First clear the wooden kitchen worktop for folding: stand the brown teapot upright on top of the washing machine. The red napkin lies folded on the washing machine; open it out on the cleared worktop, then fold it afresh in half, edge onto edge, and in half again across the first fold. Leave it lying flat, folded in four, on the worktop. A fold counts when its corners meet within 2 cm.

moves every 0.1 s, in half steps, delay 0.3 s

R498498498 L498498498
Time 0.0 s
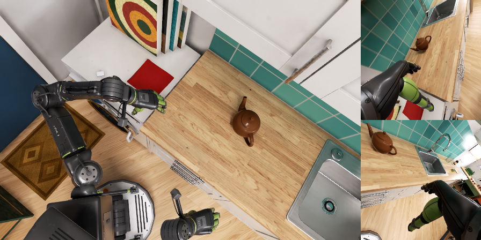C571 R538728234500600500599500515096t515488623i521606624m504606625r487607622l472604602e520684152 L489721328501600500401501486096t515512623i521394624m504394625r487393622l472396602e399708335

hold
Li501500500r500511501l500502501
Li502500500m501500500r500542494l502524507
Li502500500m502500500r502563467l506554496
Lr503551448l507561468
Ll505539455
Ll501511465
Ll500500486
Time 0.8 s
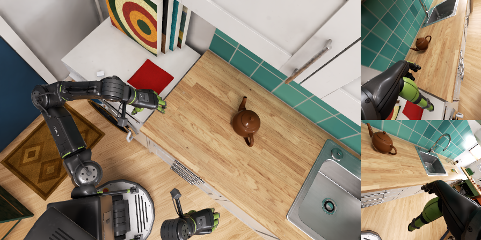C571 R537728234500600500599500515096t515488623i521606624m504606625r487607622l472604602e520684152 L489722329501600499401501486096t515512623i523395624m505394625r488437613l474423609e399708335

Lr500499495l501500495
L502496498l501499496
L506496500500500498500r500500498l501500498
L514496506500500496500r500500499l500500499
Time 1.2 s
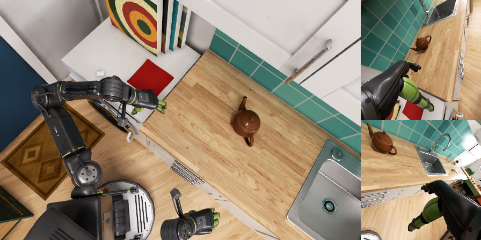C571 R537728234500600500599500515096t515488623i521606624m504606625r487607622l472604602e520684152 L489721329501600499401501486096t515512623i523394624m506394625r490461571l478462563e399708335

L526496514498500494500l500500499e520514514
L538496522496498490500e532522520
L550496528496498488500e538524522
L560498530496498488500e548524524
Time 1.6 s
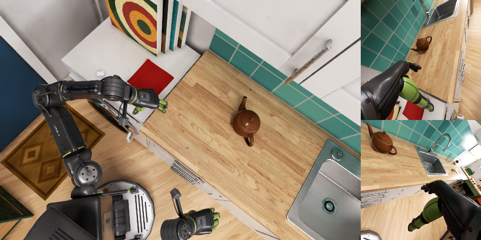C571 R537728234500600500599500515096t515488623i521606624m504606625r487607622l472604602e520684152 L491721329502600499401502486096t515512623i523394624m506394625r490460567l479462560e400709335

L570500531496498488500e556524524
R500498496 L580502533498496486500e566528523
L590508535498496486500e574534523
L600512531498496488500
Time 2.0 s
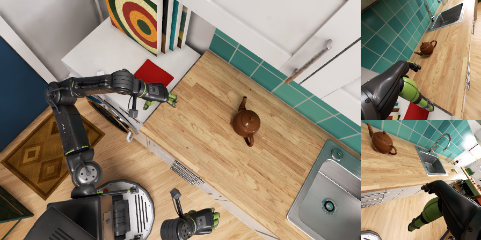C571 R537728234500600500599500515096t515488623i521606624m504606625r487607622l472604602e520684153 L502721335510599496402509485096t515512623i523394624m506394625r490460566l479461559e409714340

L608518527498496488500
L614524521500496490500
L618528511502496492500e602526499
L622530501504496494500e602516491
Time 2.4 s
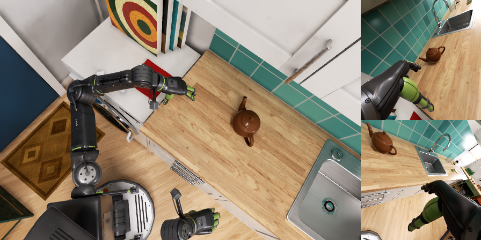C571 R538728234500600500599500515096t515488623i521606624m504606625r487607622l472604602e520684152 L523722343519598493403518482096t515512623i523394624m506394625r490460566l479461559e426721345

L624532491508496494500
L624534479510498496500
L622534467514498498500
L616532457516500500500
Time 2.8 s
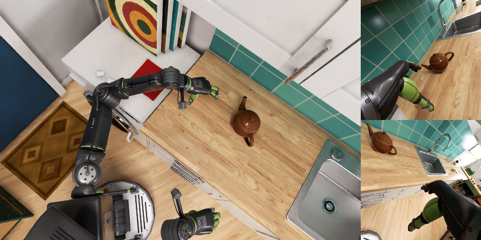C571 R538728234500600500599500515096t515488623i521606624m504606625r487607622l472604602e520684152 L550729347525597493405523479096t515512623i523394624m506394625r490460566l479461559e449726345

L610528449518500500500
L600522443520502498500e586494447
L590516439522502498500
L580512437524502498500
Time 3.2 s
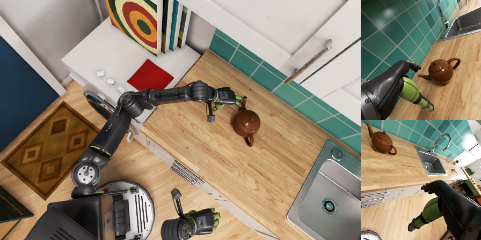C571 R538728234500600500599500515096t515488623i521606624m504606625r487607622l472604602e520684152 L577736341526597502405526481096t515512623i523394624m506394625r490460566l479461559e473729337

L572508435524504498500
L562502440522504498500
L550498444520504498500
L540498450518504498500
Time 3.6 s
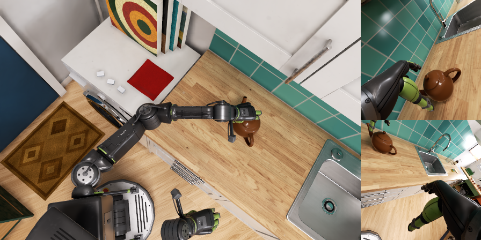C571 R538728234500600500599500515096t515488623i521606624m504606625r487607622l472604602e520684152 L598741328526595516405528486096t515512623i523394624m506394625r490460566l479461559e491728324

L532496456516504498500
L524494464514502498500
L516494472510502498500
L508494480506502498500
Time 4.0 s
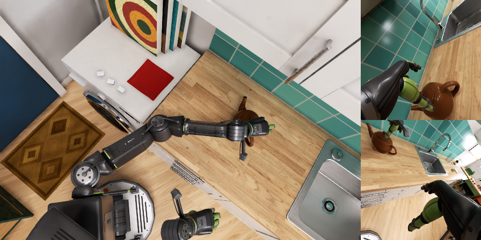C571 R538728233500600500599500515096t515488623i521606624m504606625r487607622l472604602e520684153 L611742317528591530405531494096t515512623i523394624m506394625r490460566l479461559e501726312

hold
L498496496
hold
hold
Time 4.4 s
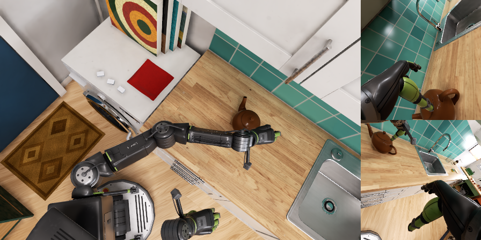C571 R538728233500600500599500515096t515488623i521606624m504606625r487607622l472604602e520684153 L615741311529588536405532498096t515512623i523394624m506394625r490460566l479461559e505725307

hold
hold
L496496496
L494494494
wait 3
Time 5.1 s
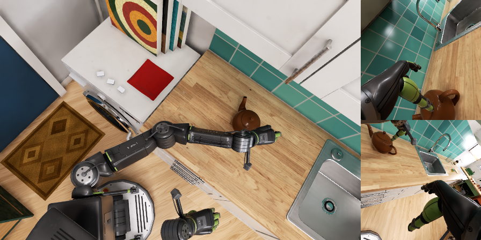C571 R538728234500600500599500515096t515488623i521606624m504606625r487607622l472604602e520684153 L615741311529588536405532498096t515512623i523394624m506394625r490460566l479461559e505725307

R498500498 L498500498
R498510498e502514500 L498510498e504510494
R498526498e502530500 L498524496e504526494
R498540496e502542500 L496540496e504540494
R498550496e504546500 L496548498e502546496
